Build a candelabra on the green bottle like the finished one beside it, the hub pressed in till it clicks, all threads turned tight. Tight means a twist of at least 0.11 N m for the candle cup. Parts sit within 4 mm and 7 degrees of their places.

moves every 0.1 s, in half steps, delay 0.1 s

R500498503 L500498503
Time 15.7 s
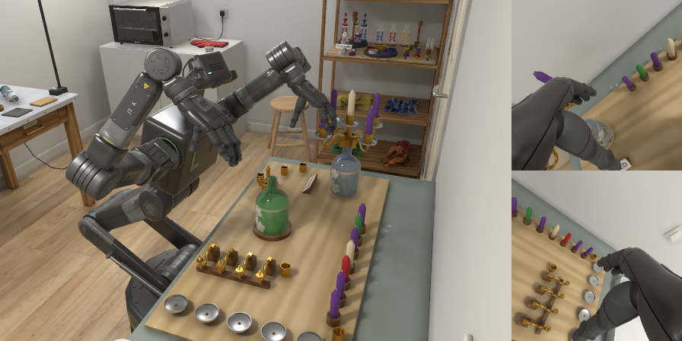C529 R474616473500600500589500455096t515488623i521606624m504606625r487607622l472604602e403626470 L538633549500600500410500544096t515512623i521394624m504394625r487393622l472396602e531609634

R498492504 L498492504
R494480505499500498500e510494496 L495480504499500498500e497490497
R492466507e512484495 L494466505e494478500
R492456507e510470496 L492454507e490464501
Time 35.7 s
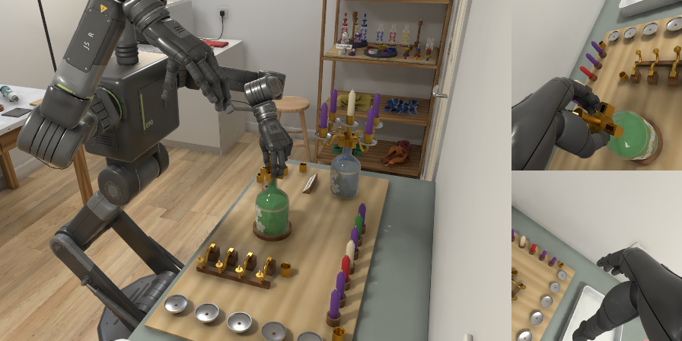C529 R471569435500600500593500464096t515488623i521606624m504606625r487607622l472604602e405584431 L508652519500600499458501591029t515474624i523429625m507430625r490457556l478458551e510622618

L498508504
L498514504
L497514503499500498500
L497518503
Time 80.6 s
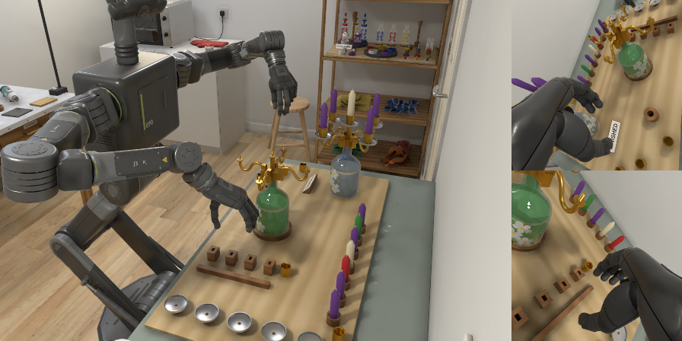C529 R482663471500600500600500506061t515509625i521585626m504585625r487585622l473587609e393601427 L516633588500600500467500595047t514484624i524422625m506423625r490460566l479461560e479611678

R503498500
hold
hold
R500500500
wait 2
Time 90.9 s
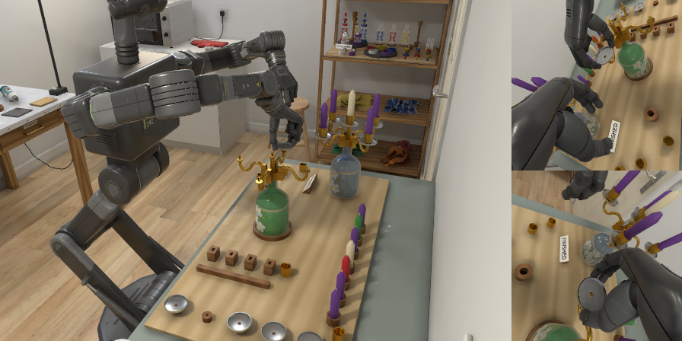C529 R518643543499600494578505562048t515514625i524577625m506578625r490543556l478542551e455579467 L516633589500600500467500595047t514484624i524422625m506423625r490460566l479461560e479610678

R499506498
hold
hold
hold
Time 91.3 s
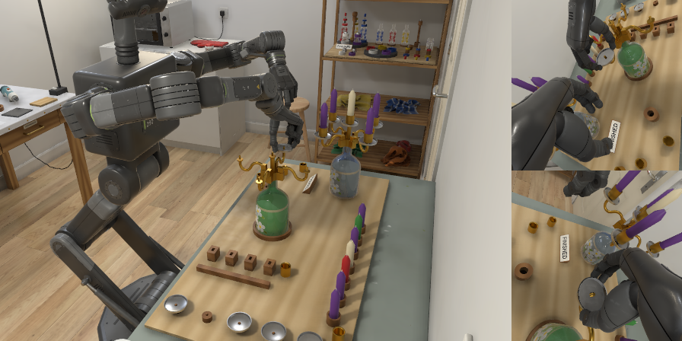C529 R518645543499600494578505562048t515514625i524577625m506578625r490543556l478542551e456580467 L516633589500600500467500595047t514484624i524422625m506423625r490460566l479461560e479610678

Rt500506500i499497500m500497500
R496496498t500501500i500500501m500499500
Rt500499500i500501500m500501500
R497494500t500499500i500501500m500502500
R499486498t500498500i500502500m500502500e498490504
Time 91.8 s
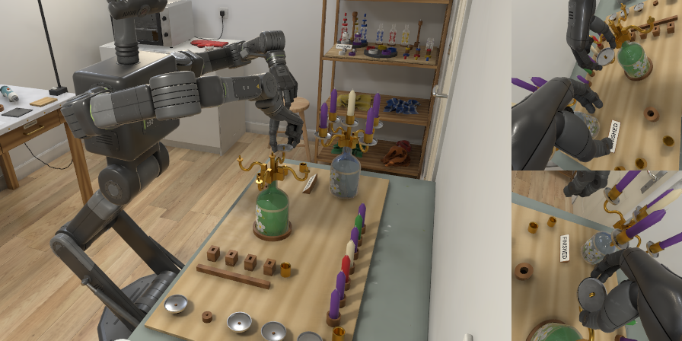C529 R518644543499600494578505562052t515512625i524579626m506580626r490543556l478542551e456579467 L516633589500600500467500595047t514484624i524422625m506423625r490460566l479461560e479610678

R495474497t500497500i500503500m500503500e493482501
R481460487t500493500i500509500m500508500r500498504l501498502
R461452473t500491500i500511500m500511500r500499503l500499503
R428456448r500498507l501498505
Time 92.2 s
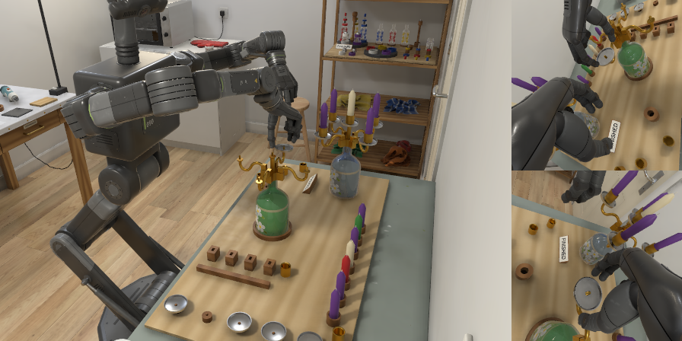C529 R515638541499600494578504562067t515506625i524587626m506587626r490542559l478541553e452575464 L516633589500600500467500595047t514484624i524422625m506423625r490460566l479461560e479610678

R402468427l500499504e415476418
R387486410503500500500r500500504e399490408
R386504406r500500502l500500502
R392522400r500500502
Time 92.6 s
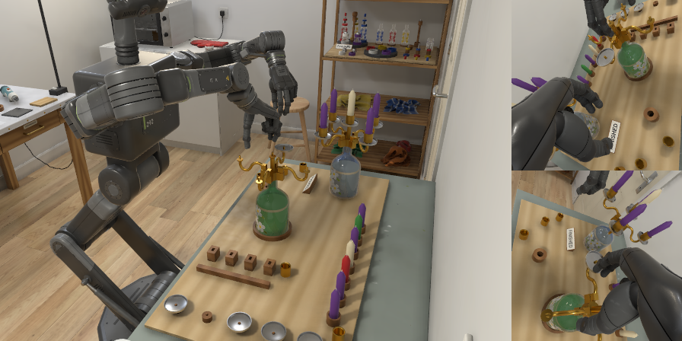C529 R495634524500600495578503562074t515502625i524591626m506592626r490541564l478539557e433573446 L516633588500600500467500595047t514484624i524422625m506423625r490460566l479461560e479610678

R399536397501500502500t500501500l501500502
R408550392r500500502e368558424
R418560391501500502500e365564440
R430566389503500500500
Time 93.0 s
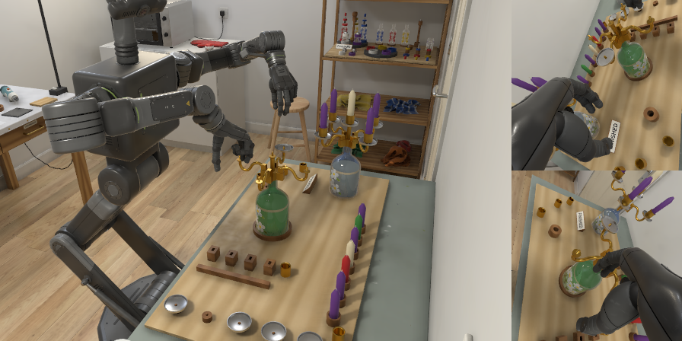C529 R477643504500600496578502562074t515502625i524591626m506592626r490541566l479539559e408585431 L516633589500600500467500595047t514484624i524422625m506423625r490460566l479461560e479610678

R440572388
R447578387501500502500
R451580386501500502500
R455580388501498502500
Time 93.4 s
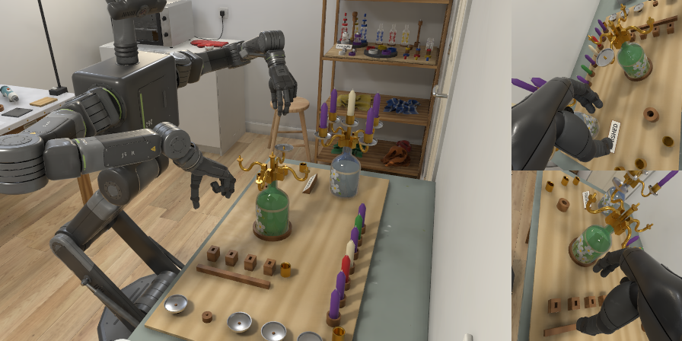C529 R466659481500600498579501562074t515502625i524591626m506592626r490541566l479539559e382600427 L516633588500600500467500595047t514484624i524422625m506423625r490460566l479461560e479610678

R456580385
R456580385500498500500
R453578385502498499500
R450578387
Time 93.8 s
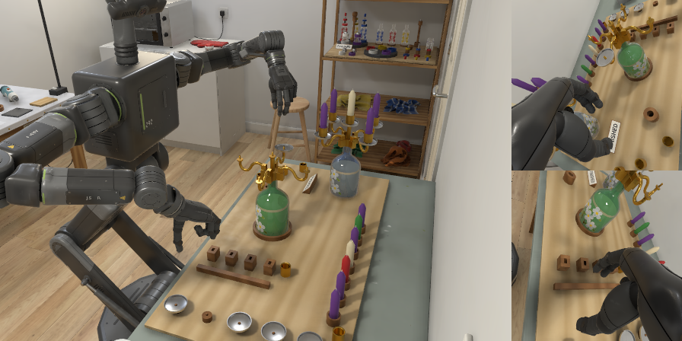C529 R458673461500600499578501563074t515502625i524591626m506592626r490541566l479539559e369606429 L516633588500600500467500595047t514484624i524422625m506423625r490460566l479461560e479610678

R451578392
R459570414
R469560440
R484546469
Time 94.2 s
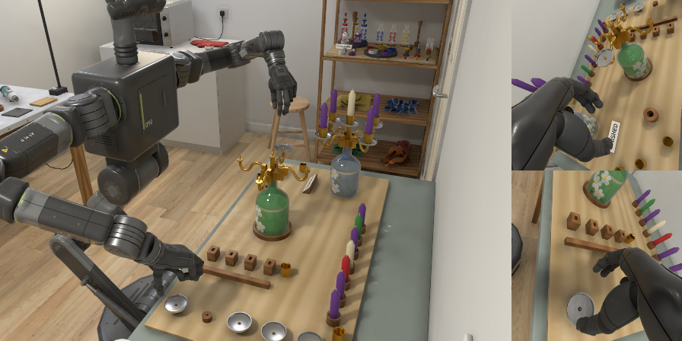C529 R448689441500600500578500563074t515502625i524591626m506592626r490541566l479539559e363608431 L516633588500600500467500595047t514484624i524422625m506423625r490460566l479461560e479610678

R495534488
R502518499
R501506502
hold
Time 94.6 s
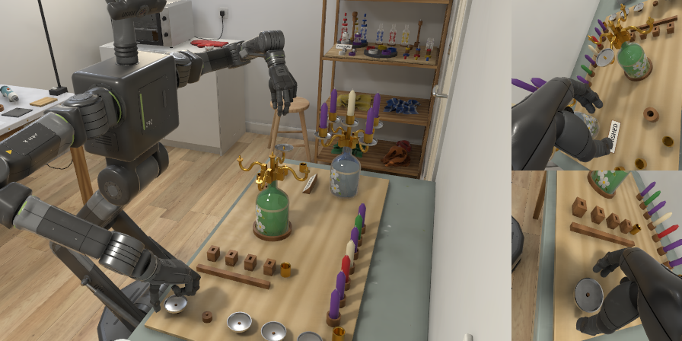C529 R448694439500600500578500563074t515502625i524591626m506592626r490541566l479539559e364608430 L516633588500600500467500595047t514484624i524422625m506423625r490460566l479461560e479610678

hold
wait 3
R505500503
hold
hold
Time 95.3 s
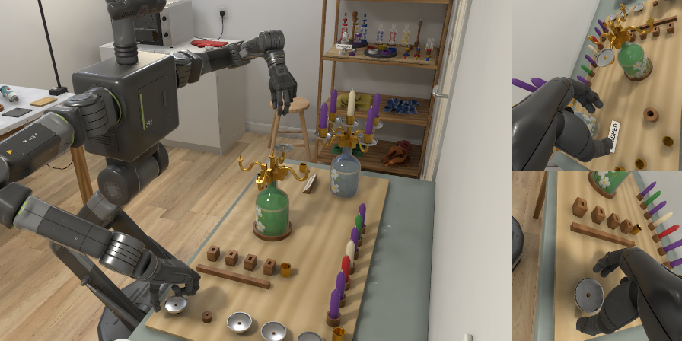C529 R448694440500600500578500563074t515502625i524591626m506592626r490541566l479539559e365608430 L516633588500600500467500595047t514484624i524422625m506423625r490460566l479461560e479610678

hold
R500506500t500503500i500498500m500496500
R500514500i500497500m500495500
R500514500t500503500
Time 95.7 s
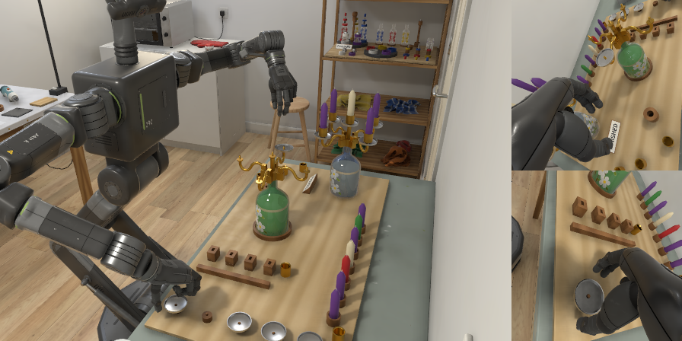C529 R448695440500600499578500563069t515504625i524589626m506589626r490541566l479539559e366608430 L516633588500600500467500595047t514484624i524422625m506423625r490460566l479461560e479610678

R501508502t500503500i500497500m500495500
Rt500503500i500497500m500495500
R502500499t500503500i500497500m500495500
R502500499502500499500t500503500i500497500m500495500
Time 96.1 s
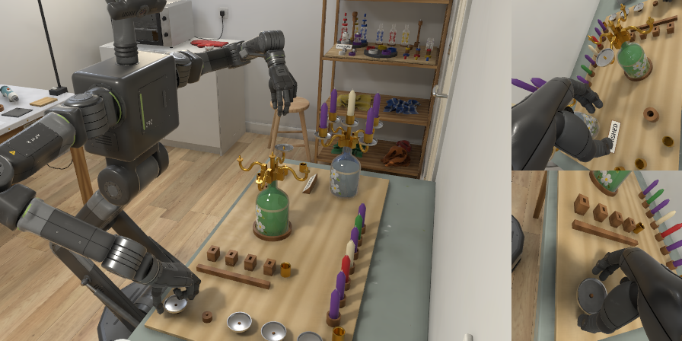C529 R448697440500600500578500563062t516507625i524586626m506583626r490541566l479539559e366608430 L516633588500600500467500595047t514484624i524422625m506423625r490460566l479461560e479610678

Rt499504500i500497500m500494500
Ri500496500m500494500
Rt500504500i500496500m500494500
Rt500499500i500496500m500499500
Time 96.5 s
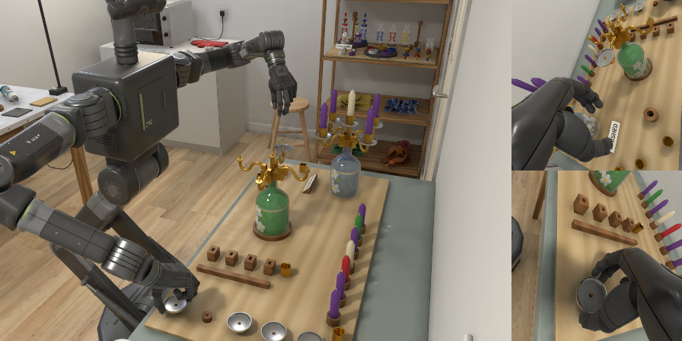C529 R448697439501600500578499563053t515510625i524581626m506577626r490541566l479539559e366608430 L516633588500600500467500595047t514484624i524422625m506423625r490460566l479461560e479610678

Ri500495500
Ri500495499m500500499
R500496500i500494499
R500492500i500494500
R500486500t500504500i500499500m500497500r500500499
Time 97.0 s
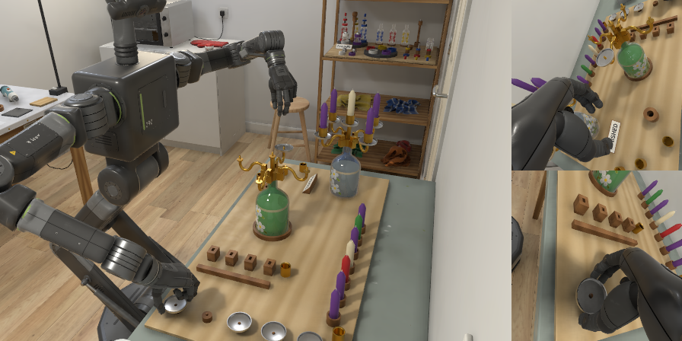C529 R448696440501600500578499563052t515509625i524575625m506577625r490541566l479539559e366608430 L516633588500600500467500595047t514484624i524422625m506423625r490460566l479461560e479610678

R500478500t500508499i499497499m500495499r500500497l500500498
R501470504t501512499i499496499m500494499
R511460531r500500497l501500497
R521452558500498500500t500509499i500493500m500494499r500500497
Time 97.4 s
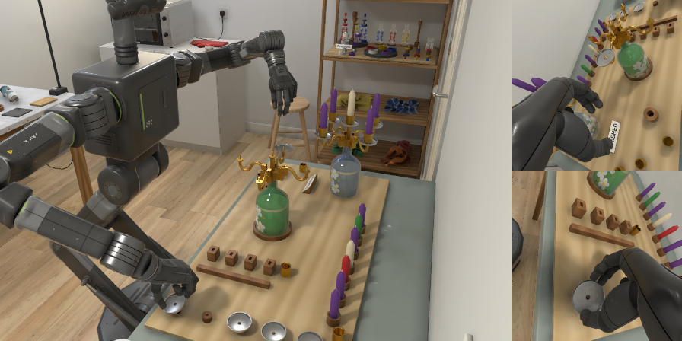C529 R448692440501600500578499563038t515518624i523572625m506572624r490541564l479539557e364608431 L516633588500600500467500595047t514484624i524422625m506423625r490460566l479461560e479610678

R518464551t499498501i501502501m500501501r500500499l501500500
Rt499502501i501498501m500497501r500500504l500500504
R503496503t500502500i500497500m500497501
Rt500506500i500495500
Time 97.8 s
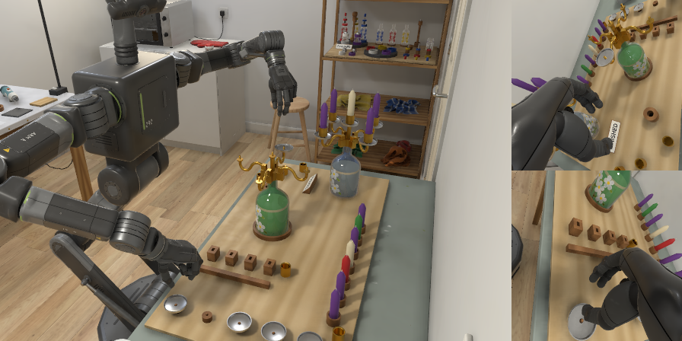C529 R451686448500600500577500564033t515521625i524570626m506569625r490540565l479539558e364608431 L516633589500600500467500595047t514484624i524422625m506423625r490460566l479461560e479610678

Rt500505500i500494500m500495500
Rt500504500i500495500m500495500
Rt500504500i500495500m500495500
Rt500505500i500495500m500495500
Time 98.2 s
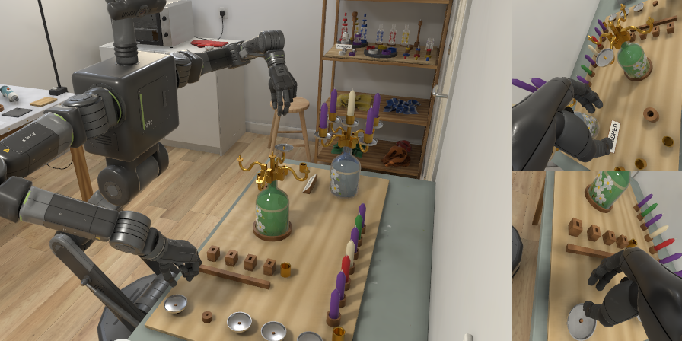C529 R451686448501600500577499564020t515527624i524562625m506563625r490541566l479539560e364608431 L516633588500600500467500595047t514484624i524422625m506423625r490460566l479461560e479610678

Ri500495500m500495500
Rt500504500i500494500m500495500
Rt500505500i500494500m500495500
Rt500505500i500494500m500495500
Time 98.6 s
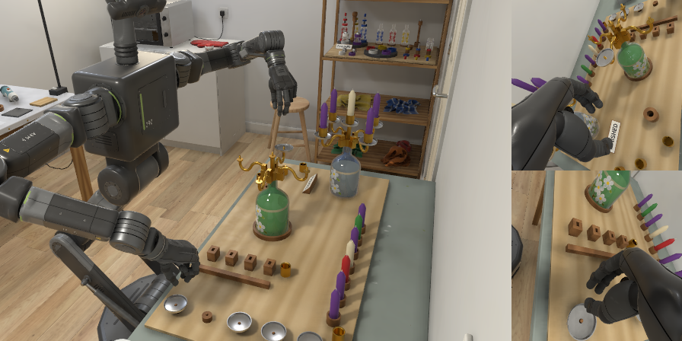C529 R451686448501600500577499564009t515532624i524556626m506556625r490541566l479539560e364608431 L516633588500600500467500595047t514484624i524422625m506423625r490460566l479461560e479610678

Rt500505500i500495500m500495500
Rt500505500
R500500500t500496500i500510500m500509500
R497502497t500489500i500516500m500516500
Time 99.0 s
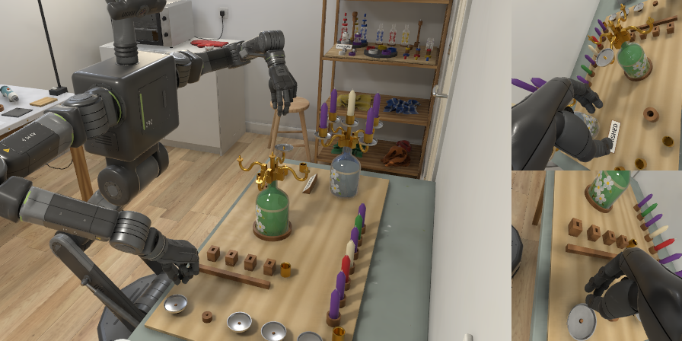C529 R451686448501600500577499564000t515538625i524551626m506551625r490541566l479539560e364608431 L516633588500600500467500595047t514484624i524422625m506423625r490460566l479461560e479610678

R496504493t500483500i500522501m500519500
R497504487t500482500i500519499m500518500
R497506484t500482500i500517499m500518500
R494510481t500482500i500517499m500518500
